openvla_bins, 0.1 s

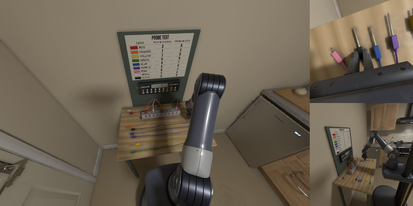R 327 156 883, 31 64 70, 14 70 -70, 12. Base. Head -8 45. Camera 1609, 0 -71 -71

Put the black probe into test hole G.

127 118 117 126 124 137 0 128 128 128 128 128
